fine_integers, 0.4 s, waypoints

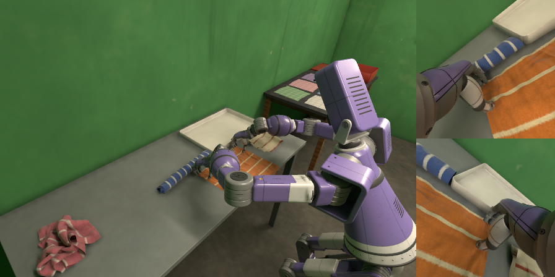R 626 -99 855, 0 0 -100, 100 1 0, 52, tips 15 13 124, 21 80 125, 4 81 125, -12 80 122. L 621 206 855, 1 0 -100, -100 -3 -1, 50, tips 15 -15 124, 21 -80 125, 4 -81 125, -12 -81 122. Base. Camera 18 922 1702, 53 -64 -56, -75 -66 5
62554,-9936,85521,-22133,-22274,81,5199,1538,1347,12426,2095,8024,12529,399,8068,12536,-1221,8043,12167,62062,20608,85473,-22509,21878,-76,5028,1515,-1514,12403,2108,-7992,12521,429,-8093,12530,-1239,-8060,12157,0,0,0

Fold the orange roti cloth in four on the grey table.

62471,-10001,85833,-22102,-22231,165,5355,1545,1409,12423,2110,8097,12590,390,8410,12634,-1221,8144,12167,62017,20689,85777,-22508,21841,-97,5182,1528,-1347,12404,2102,-7925,12523,496,-8147,12574,-1234,-8007,12160,0,-15,0
